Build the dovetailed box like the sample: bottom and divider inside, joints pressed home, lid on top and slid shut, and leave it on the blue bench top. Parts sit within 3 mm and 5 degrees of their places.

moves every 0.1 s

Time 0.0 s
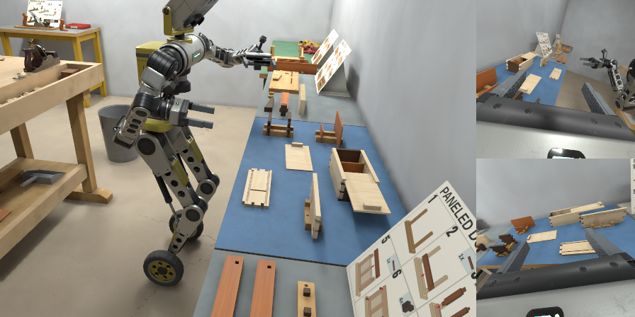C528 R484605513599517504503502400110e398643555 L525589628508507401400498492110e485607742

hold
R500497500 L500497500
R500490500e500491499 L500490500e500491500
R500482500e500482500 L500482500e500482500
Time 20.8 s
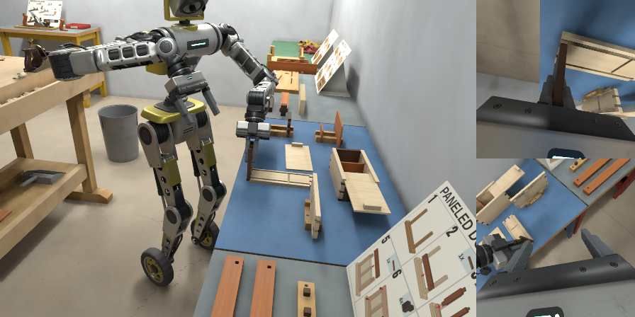C528 R480595483551577461439500421096e381565501 L514641507493582443599499486012e530601609

hold
L501502500
L501498500
hold
L500499500
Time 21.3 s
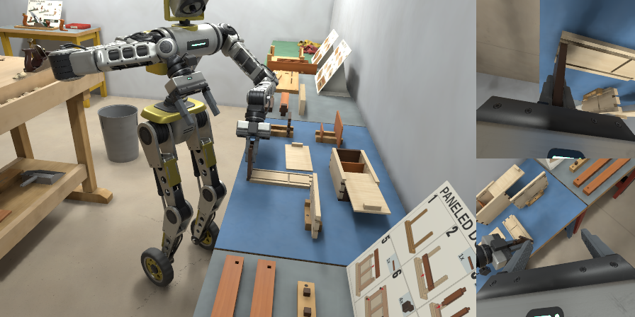C528 R480595483551577461439500421096e381565501 L515640507493582443599499486012e531601609

L500501500
L500503500
L500502499
L499502499
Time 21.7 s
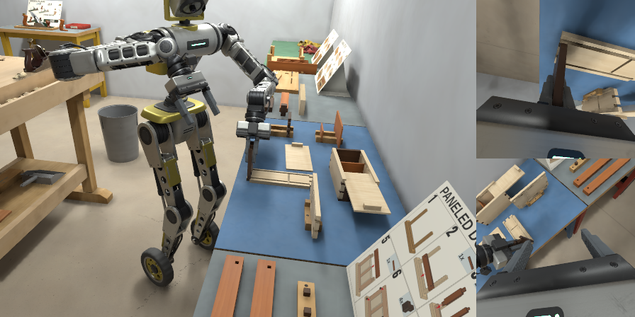C528 R480595483551577461439500421096e381565501 L515641506493582443599499486012e530601609

L499502498
hold
L500504499
L500506500
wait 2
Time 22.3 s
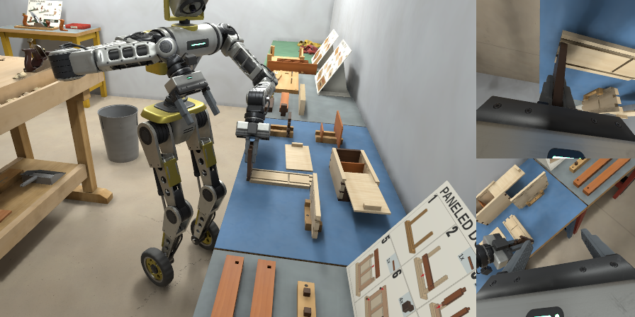C528 R480595483551577461439500421096e381565501 L514641506493582443599499486012e530601608

L501502502500499501500
L501498503
hold
L500499501
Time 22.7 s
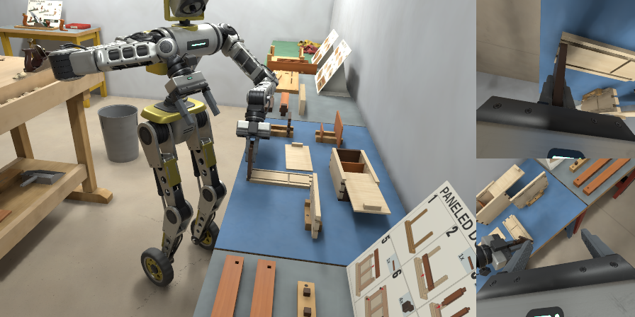C528 R480595483551577461439500421096e381565501 L515640507493582443599500487012e531601609

L500501500
L500502500
L500502499
hold
L499502498
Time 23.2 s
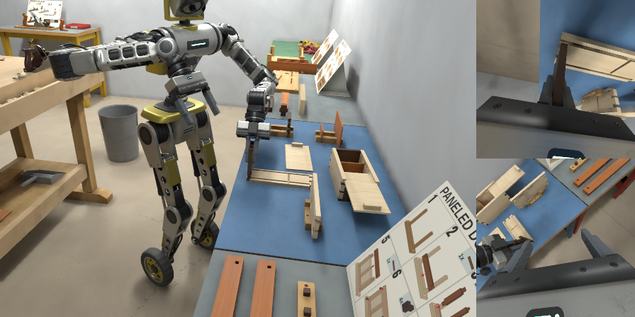C528 R480595483551577461439500421096e381565501 L515641507493582443599499487012e530601609

hold
L500504499
L500506500
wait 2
L500502500
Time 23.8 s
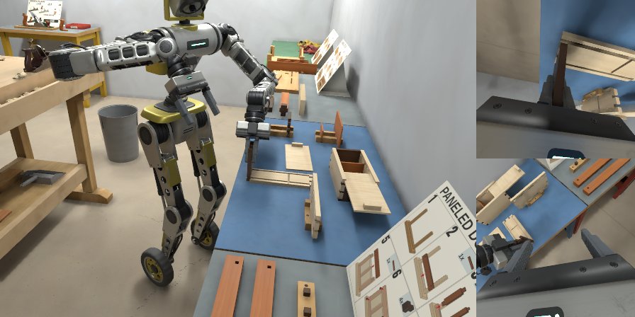C528 R480595483551577461439500421096e381565501 L514641506493582443599499486012e530601609

L500498501
hold
L500499500
L499501500
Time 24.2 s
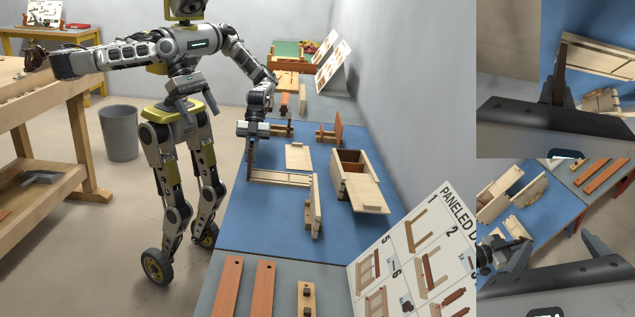C528 R480595483551577461439500421096e381565501 L514640507493582443599500487012e530601609

L499502499
L500502499
L500502499
L500502498
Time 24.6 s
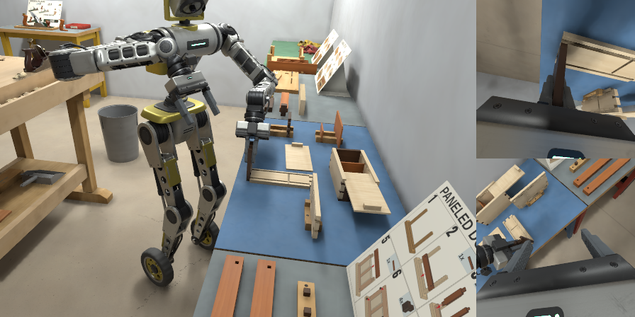C528 R480595483551577461439500421096e381565501 L514641506493582443599499487012e530601609

hold
L500504499
L501504501
L501504501
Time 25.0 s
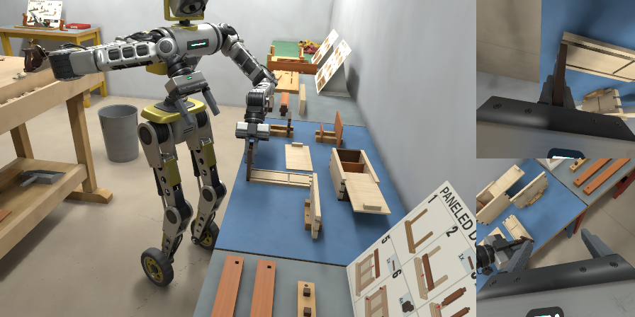C528 R480595483551577461439500421096e381565501 L514641506493581442599500486012e530602609

L501503501500500500500
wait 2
L501505501
L501507501
L501510501
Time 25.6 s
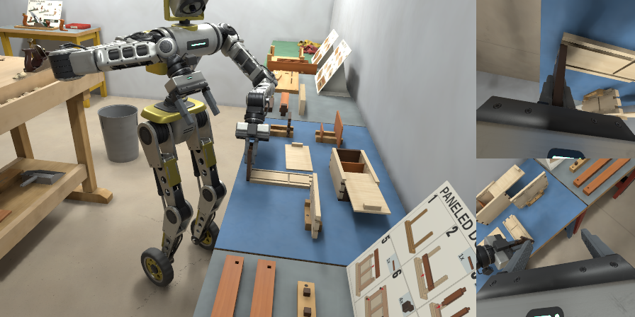C528 R480595483551577461439500421096e381565501 L514642506492581442599499486012e530602609

L501510501
L501511501501499500500
L501512501
L501512501
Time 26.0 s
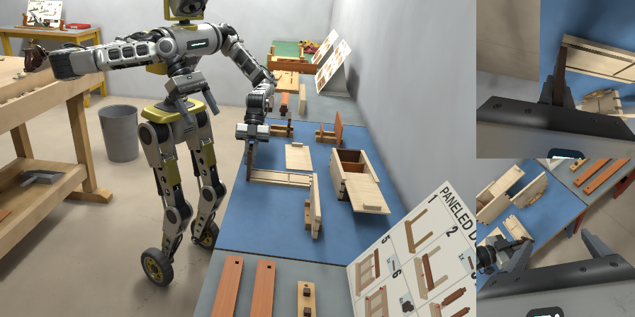C528 R480595483551576460439500421096e381565501 L514643506493580441599499487012e529603609

L501513501
L501514501
hold
L501512501
L501513501
hold
L501514501
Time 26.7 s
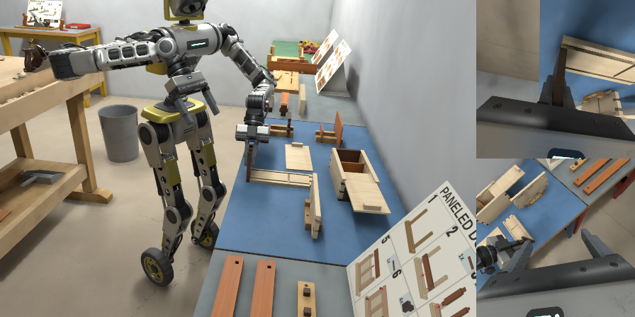C528 R480595483551576460439500421096e381565501 L514643506493581441599499487012e529603609

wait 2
L501501500501500500517
L501501501
hold
L499500501
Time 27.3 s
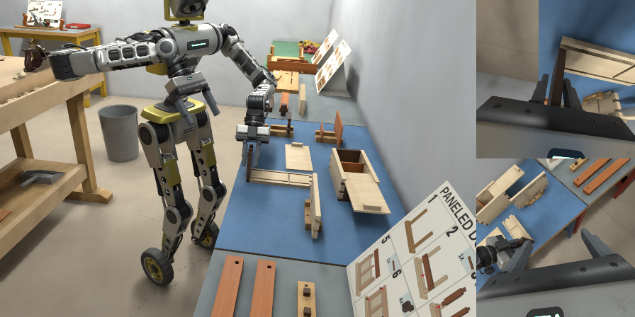C528 R480595483551577461439500421096e381565501 L514644506493581442599499487029e529603609

hold
hold
hold
L501489508
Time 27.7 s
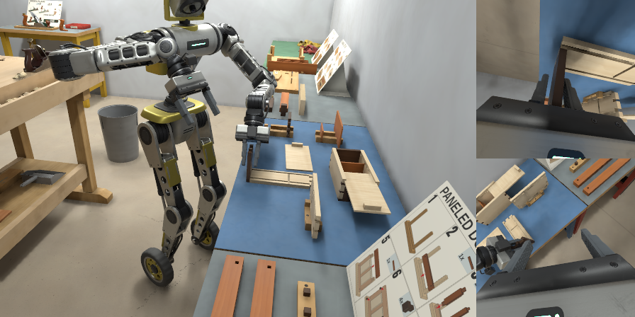C528 R480595483551577461439500421096e381565501 L514644506493581442599499487029e529603609

L502477516
L503469522
L505467525
L512467535501500499500
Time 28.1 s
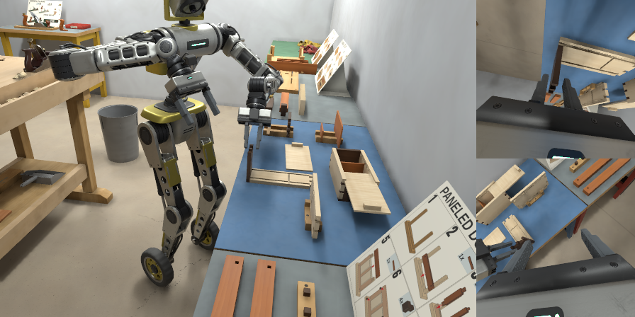C528 R480595483551577461439500421096e381565501 L516630517493581442599499487029e536601616

L520468545501500498500
L528472551501500497500
L533476553502500495500
L535480553503500494500e523485546
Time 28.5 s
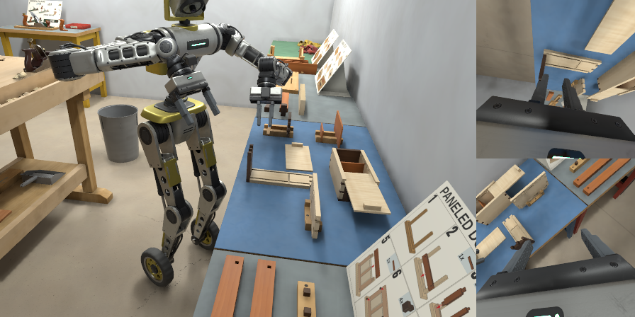C528 R480595483551577461439500421096e381565501 L528618539498582443599493487029e547598633

L537482553503499493500e520483548
L539483553503499492500
L539484553503500491500
L539484554504500489500
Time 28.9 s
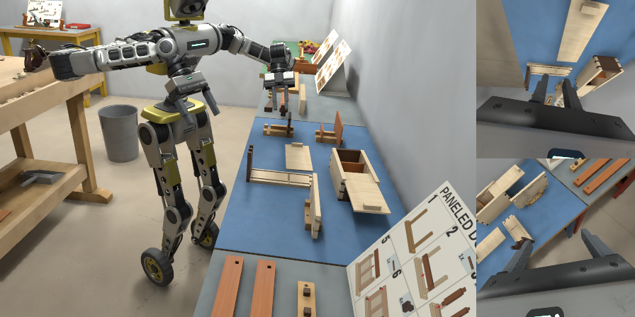C528 R480595483551577461439500421096e381565501 L542612559508584446598483488029e554591654

L540484554504499488500
L540485553504499488500
L540485553504500487500
L540485554505500486500
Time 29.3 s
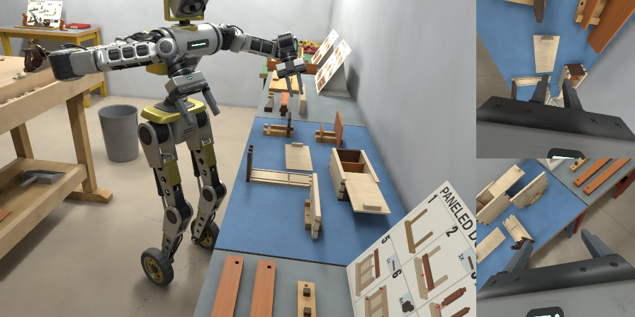C528 R480595483551577461439500421096e381565501 L559605582524584451593466487029e553583677

L540485554505499485500
L539484553506499485500
L537484550506499485500
L530486540505499487500
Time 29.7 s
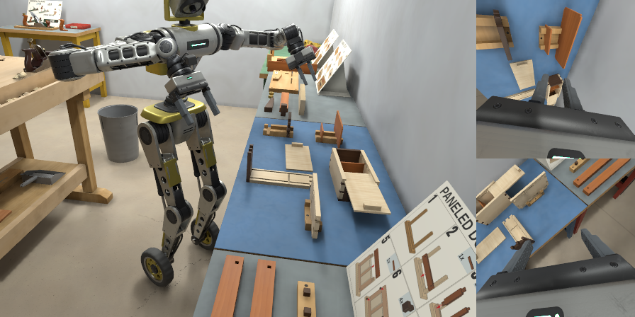C528 R480595483551577461439500421096e381565501 L576598605543580458583447484029e545573697

L521489529504500490500
L511494515502500494500
L504499505
hold
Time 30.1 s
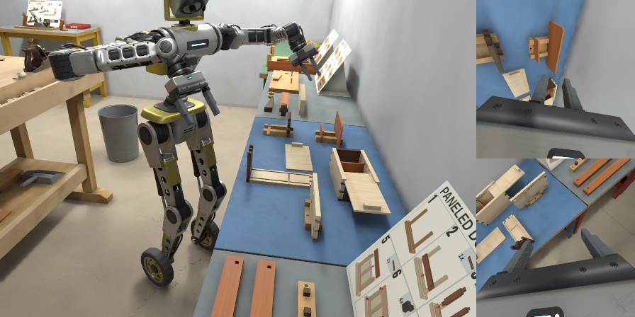C528 R480595483551577461439500421096e381565501 L582595613551577461578440483029e540569704

hold
hold
B498500495
B494500485
B490500474
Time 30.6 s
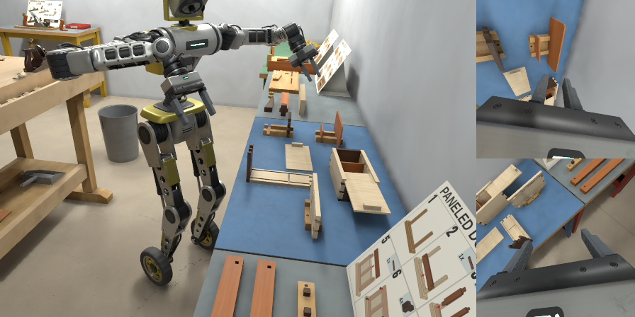C528 R475595483550577459437500423096e378565503 L580596610549577459577440480029e541569702

L499499499 B486500464
R498500500 B483501454
R499500500500501500500 B480501445
R499500500 B477502438
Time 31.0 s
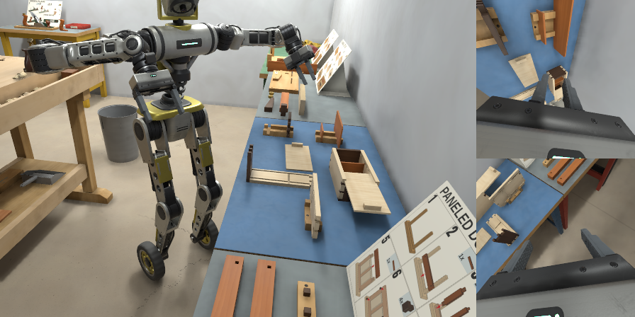C528 R448595484543577452425500433096e358565517 L572595594543577452574440469029e546569693

B474502432
L499499500 B472502427
B471502423
R499500500 L499500499 B470502421
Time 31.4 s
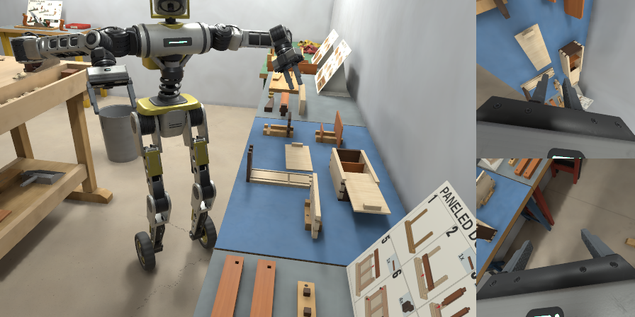C528 R409595494531577444412500452096e329565546 L554595574531577444565440454029e551569676

B470502420
B471502421
B472502424
B473502428
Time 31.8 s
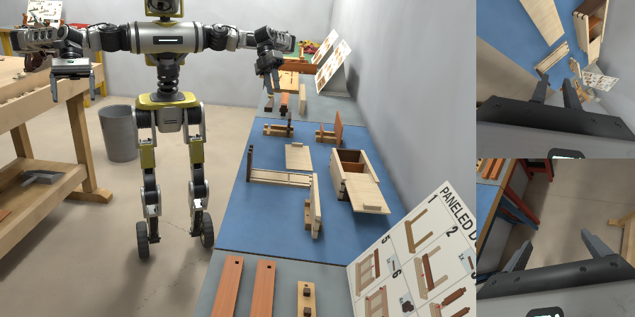C528 R372595514517577438404500473096e306565583 L531595557517577438553440440029e553570657

B475502433
L501500501 B477501440
R501500499 B480501448
B484501456
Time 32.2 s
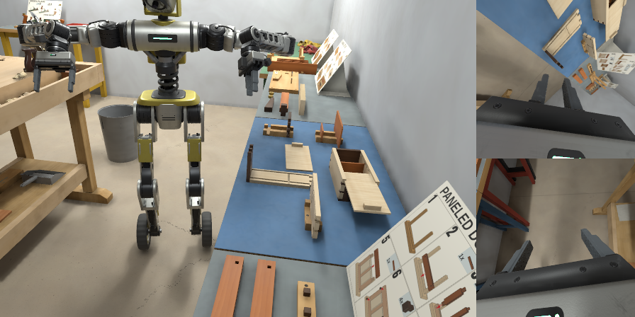C528 R348595534506577436400500491096e294565615 L513595549507577436541440432029e551569643

B487500465
R501500499 B491500476
L501500500 B495500487
R502500499 B500500496
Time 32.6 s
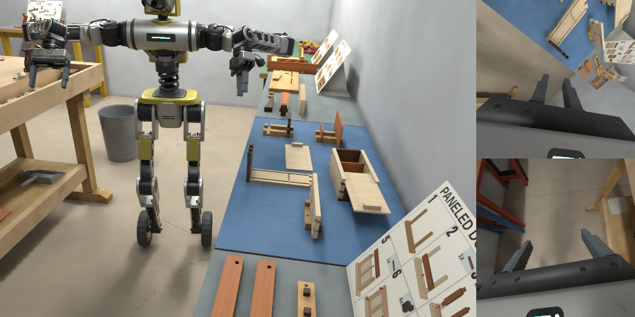C528 R340595542502577436400500497096e291565629 L506595547502577436537440429029e549569637

B507500500
B515500501
B522500501
B530500500
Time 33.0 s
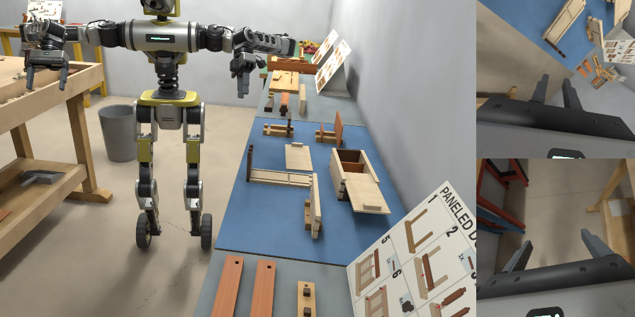C528 R341595534502577436400500497096e292565623 L507595540503577436537440429029e549569632

B537500500
B544500500
B550500501
L500500500 B556500501
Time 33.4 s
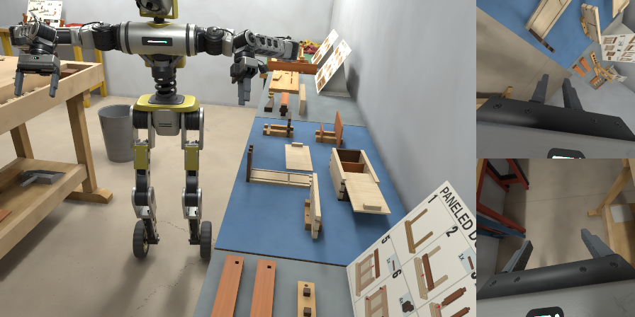C528 R342595514502577436400500497096e292565605 L508595520503577436537440429029e550569613

B560500501
B564500501
B567500501
B570500501
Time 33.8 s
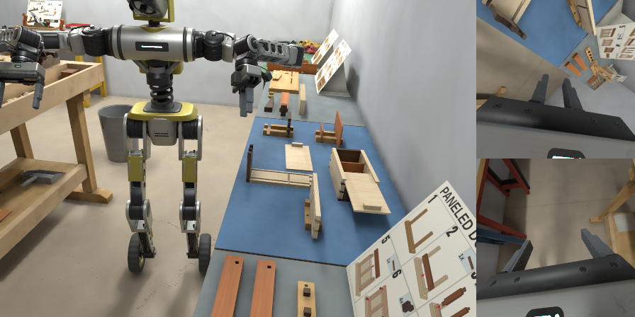C528 R344595486502577436400500496096e294565577 L509595493503577436537440429029e551569586

B571500501
B572500501
B571500501
B570500501
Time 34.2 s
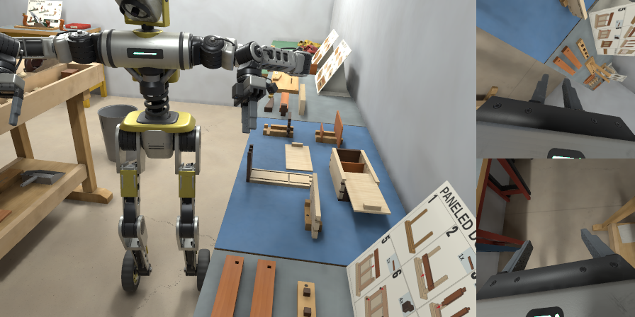C528 R345595454502577436400500496096e295565545 L511595462503577436538440429029e552569556

B568500501
B565500501
B561500501
B556500501
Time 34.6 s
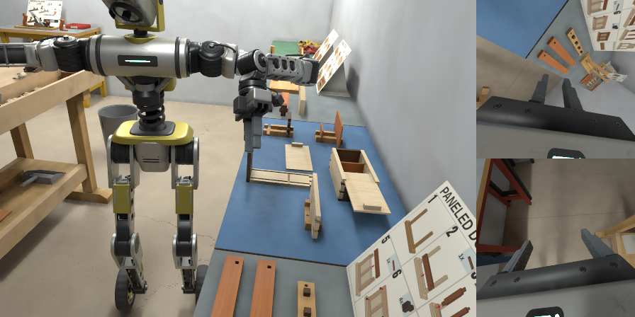C528 R347595426503577436400500496096e296565516 L512595434503577436538440430029e554569528

B550500501
B544500501
B538500501
B532500500
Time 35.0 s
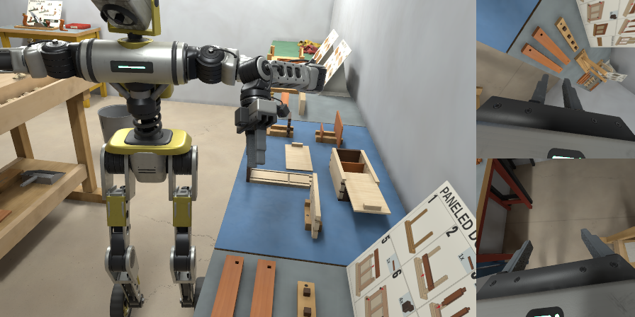C528 R348595408503577436400500495096e297565496 L513595416503577436538440430029e555569508

B524500500
B516500500
B508500500
B502500503
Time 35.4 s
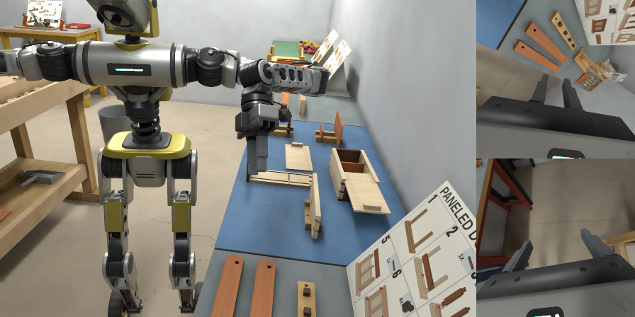C528 R349595402503577436400500495096e298565489 L514595410503577436538440430029e555569501

B499500511
B500500522
R501500500500499500500 L501501500 B500500532
R501500499 L501501500 B501500542
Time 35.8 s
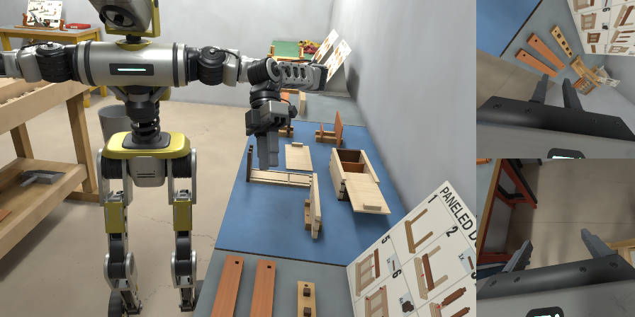C528 R356595398507577436401500489096e300565481 L520595416507577436542440432029e556569509

L501500501 B500500552
R501500499 B500500560
B500500566
R501500500 B501500571
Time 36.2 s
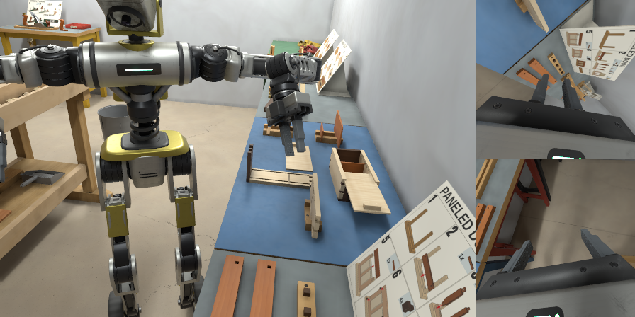C528 R379595387518577438404500472096e309565460 L537595434518577438553440440029e556569532

B500500576
L501500501 B500500579
B500500580
B500500579
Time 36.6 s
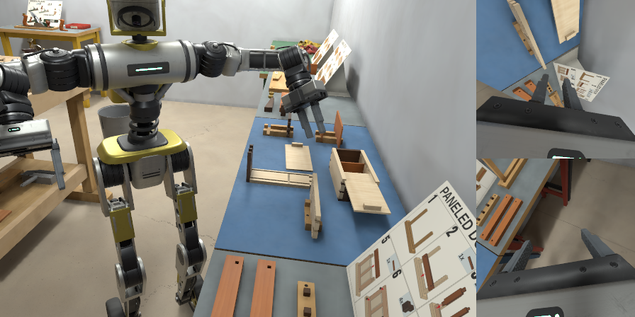C528 R415595380534577445415500447096e326565434 L556595467534577445567440457029e550569562

B500500577
B500500573
B500500568
B500500562
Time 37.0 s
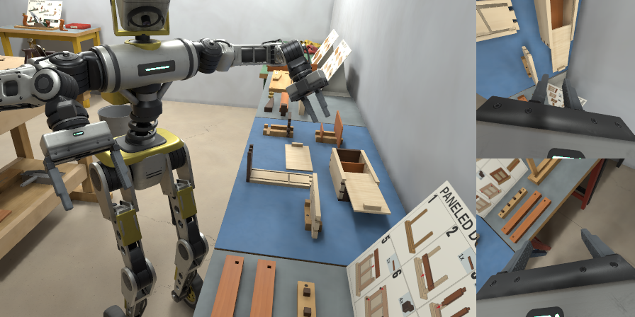C528 R446595381545577454428500430096e348565414 L565595496544577454575440472029e538569589

L500500499 B500500555
R499500500 B500500546
L500500499 B500500536
B500500526
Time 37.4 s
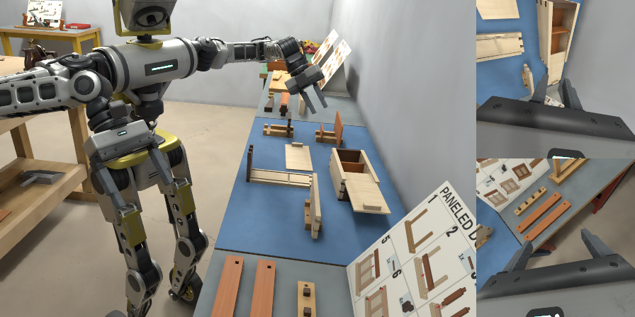C528 R464595385550577460438500422096e364565405 L567595514550577460578440482029e527569604

B500500516
R498500499 L500500499
hold
hold
